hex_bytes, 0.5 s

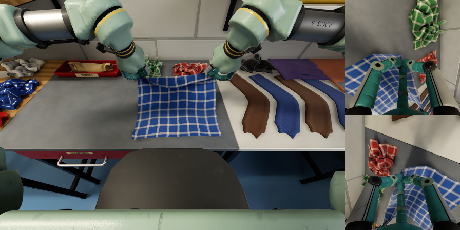R 166 292 428, 0 87 50, -21 49 -85, 2, tips 0 -9 143, 4 6 142, -10 0 143. L -129 291 430, 0 87 50, -19 -49 85, 0, tips 0 8 143, 8 -4 143, -6 -2 142. Base. Head 0 52. Camera 1207, 0 79 62, 100 0 0

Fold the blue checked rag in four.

8799BA7726C7822811E068008008008008008008008008008515FD75E945836811DC8800800800800800800800800800800800800800800
